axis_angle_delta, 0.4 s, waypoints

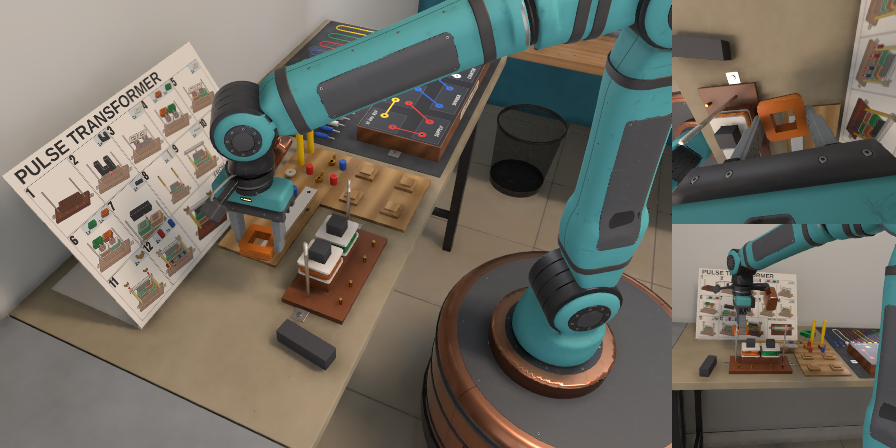R 653 23 89, 0 0 -100, 93 -37 0, 55. Camera 575 638 726, -5 -71 -70, -100 8 0

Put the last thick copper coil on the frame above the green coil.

position: -10.1 -3.2 3.5; rotation: -0.06 0.01 -1.00 5.8; gripper: 4.5
